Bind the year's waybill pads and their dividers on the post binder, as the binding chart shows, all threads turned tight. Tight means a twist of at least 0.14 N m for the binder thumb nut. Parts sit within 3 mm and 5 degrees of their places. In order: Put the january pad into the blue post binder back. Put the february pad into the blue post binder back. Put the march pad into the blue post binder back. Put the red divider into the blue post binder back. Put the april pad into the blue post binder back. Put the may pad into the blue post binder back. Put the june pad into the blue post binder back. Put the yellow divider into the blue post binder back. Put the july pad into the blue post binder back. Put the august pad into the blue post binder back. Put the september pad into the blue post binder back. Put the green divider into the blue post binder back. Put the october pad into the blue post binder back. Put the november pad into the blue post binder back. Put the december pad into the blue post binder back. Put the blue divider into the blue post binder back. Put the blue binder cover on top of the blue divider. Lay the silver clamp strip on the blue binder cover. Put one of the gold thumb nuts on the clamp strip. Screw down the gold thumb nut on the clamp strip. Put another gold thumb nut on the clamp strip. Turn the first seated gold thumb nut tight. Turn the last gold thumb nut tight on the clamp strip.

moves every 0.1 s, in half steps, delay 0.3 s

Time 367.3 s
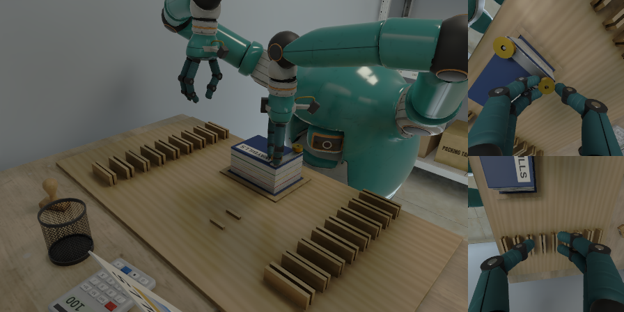C529 R484578473493600493430490429036t500473646i512526646m488525646e461542544 L530601438500600500476500403019t500522646i512483647m488488647e588532390

L502500498500608500500i500507498
L502500498500608500500
L500500496498608500500
L500500496498608500500e491522493
L500500496498608498500
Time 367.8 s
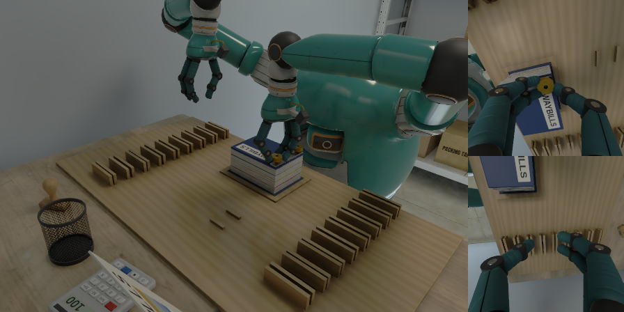C529 R484578473493599493430490429036t500473646i512526646m488525646e461542544 L530601438500600501405500470017t500520645i512483646m488488646e585540386

L498500496498608498500
L496500496500608500500
L496500496500608500500e491524493
L496500496500608500500
L496500498500608500500
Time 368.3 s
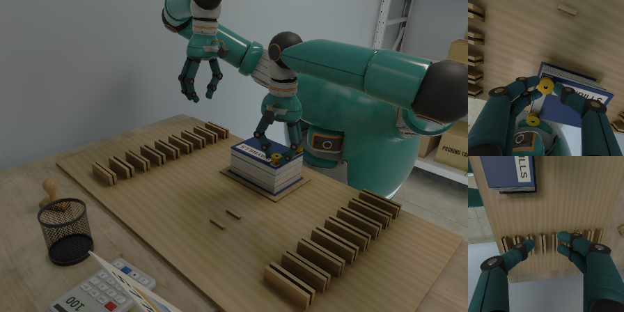C529 R484578473493600493430490429036t500473646i512526646m488525646e461542543 L531601438501600500425501566017t500520645i512483646m488487646e583547384

L494500498500608500500e488524497
L494500500500608500500
L494500500500608500500
L494502500500608500500e490524497
L494502502500608500500
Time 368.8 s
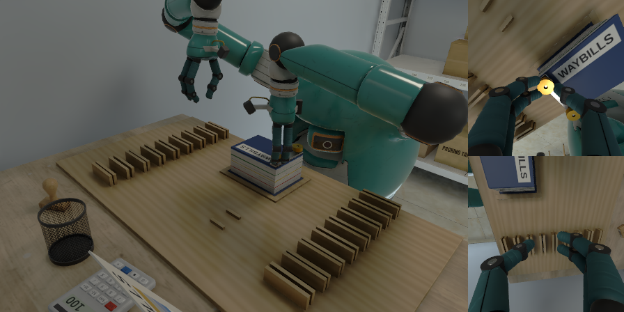C529 R484578473493600493430490429036t500473646i512526646m488525646e461541544 L531601437501600500518500598017t500520645i512484646m488487646e580554382

L496500504500610500500e498502500
L496500504500610500500e498498502
L496500504500608500500e500494502
L496500504500608498500t500493498i500506498m500505499e500496500
L498500504500610498500t500497499i500503499m500502499
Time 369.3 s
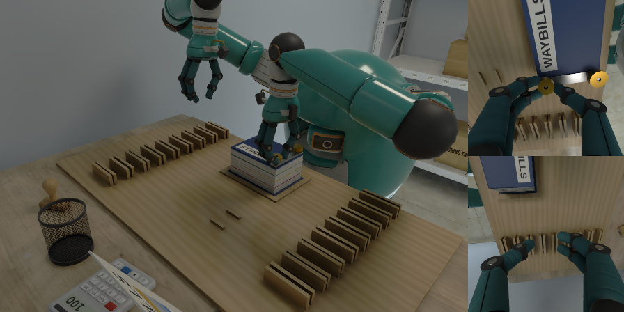C529 R484578473493600493430490429036t500473646i512526646m488525646e461542543 L531601437500600499593500536017t500520645i512484646m488488646e579558382

L498502506500608498500t500501500i500499500m500499500
L500502504502576500500t500502500i500498500m500498500e494514500
L502500504502532500500t500503500i500497500m500497500
L502500504t500503500i500496500m500495500
hold
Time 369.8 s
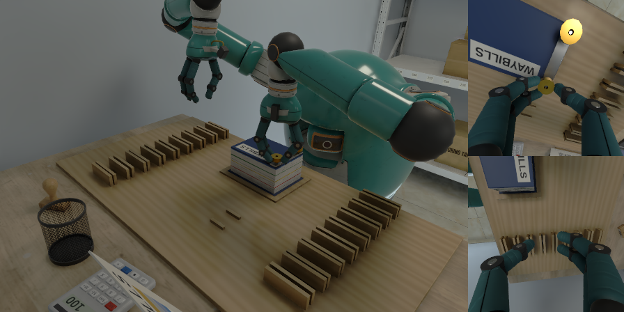C529 R484578473493600493430490429036t500473646i512526646m488525646e461542544 L530601437500600499581500442019t500521645i512483646m488487646e577560382

Lt500499500
hold
L500500500500486500500t500499500i500498500m500495500
L500500500500446500500
L500498500500410500500t500501500
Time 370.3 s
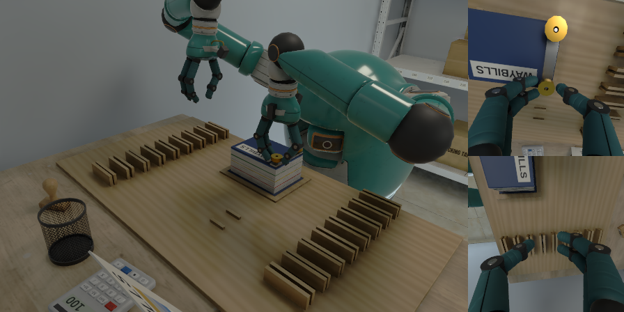C529 R484578473493600493430490429036t500473646i512526646m488525646e461542544 L531601437500600500577500436026t500524645i512479646m488482646e578560382

L500498500500394502500e510474503
L500500500500392502500
L500500500500392500500e510474503
L500500500500392500500
L498500500500392502500e512470505
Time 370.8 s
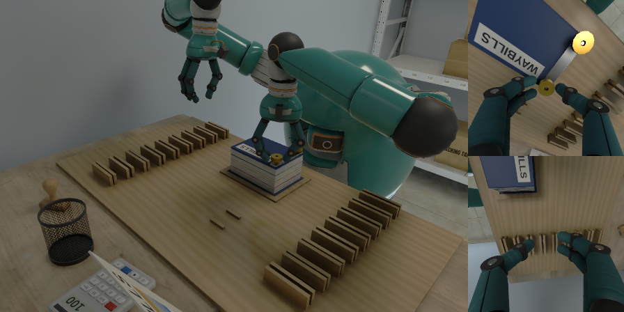C529 R484578473493600493430490429036t500473646i512526646m488525646e461542543 L531601437500600500600500499029t500524645i512477646m488478646e579556382

L500500500500392502500
L500498500500392502500
L500500500502392502500e511474507
L500500500502392502500
L500500500500392500500
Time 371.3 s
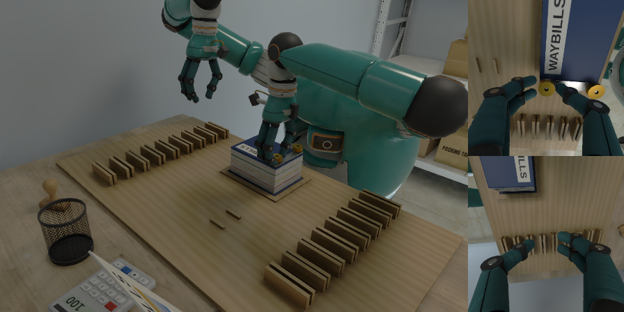C529 R484578473493600493430490429036t500473646i512526646m488525646e461542544 L531601438500600500553500585029t500524645i512477646m488478646e582548384

L500500500500392500500e509472511
L500498500500392502500
L500498500500392502500
L500500500502392500500e511472511
L500500500502392500500
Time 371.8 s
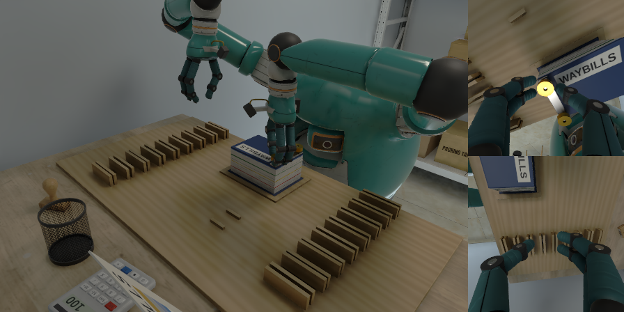C529 R484579473493600493430490429036t500473646i512526646m488525646e461542543 L530601437500600500455500589029t500524645i512477646m488478646e585541386

L500500500500392500500
L500500500500392500500
L500500500500392502500e509470517
L500500500500392502500
L500500500500392500500
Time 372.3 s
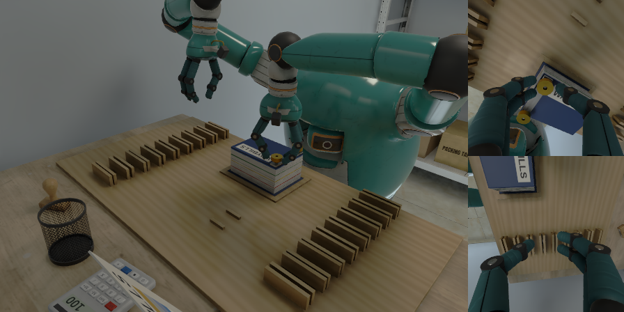C529 R484578473493600493430490429036t500473646i512526646m488525646e461542543 L531601437500600500400500508029t500524645i512477646m488478646e587534389

L500500500502392500500e503488508
L500500498500392500500
L500500498500392500500e502498500
L500500500500392502500t500496500i500504500m500504500e500506496
L500500500500392502500e500504498
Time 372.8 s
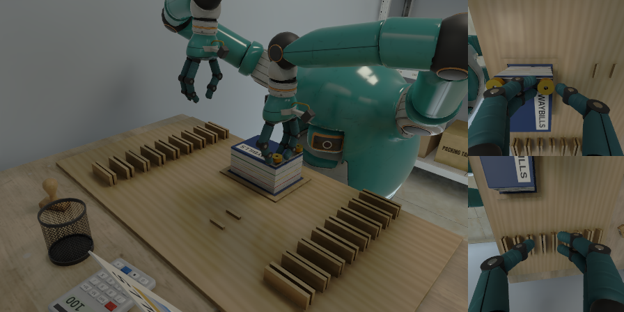C529 R484578473493600493430490429036t500473646i512526646m488525646e461541544 L530601437500600500442500419029t500524645i512477646m488478646e589528393

L500498500500404500500t500496500i500504500
L500498502500446500500t500501500i500504500m500504500
L500500502500484500500t500501500i500504500
Li500504500m500504500
Li500505500m500504500
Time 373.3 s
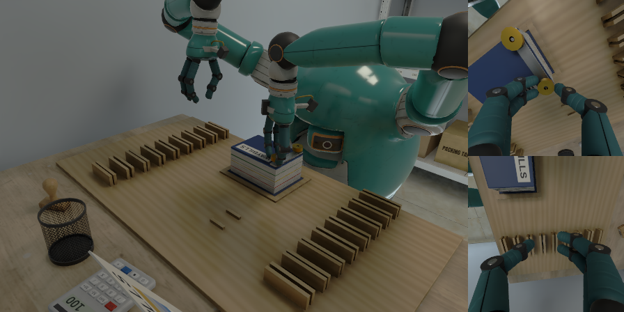C529 R484578473493600493430490429036t500473646i512526646m488525646e461542544 L530601437500600500531499405022t500521645i512481646m488481646e589528393

L500500500500514500500i500499500
L500500500500554500500i500499500m500504501
L500502498500592500500i500502499m500499500
L500502498500606500500t500495499i500505499m500501499
L502502500500608498500t500492498i500507498m500504498e491524487
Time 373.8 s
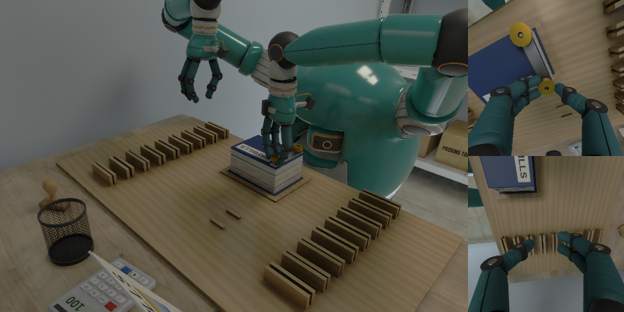C529 R484578473493600493430490429036t500473646i512526646m488525646e461542544 L530601438500600500524500403020t500522645i512484647m488486646e589529392

L502500498498608498500t500491497i500508497m500506497
L500500498498608500500i500509497m500506498
L500500498500608500500i500510497m500507498
L500500498500608500500m500506498
L498500498500608500500e491524491
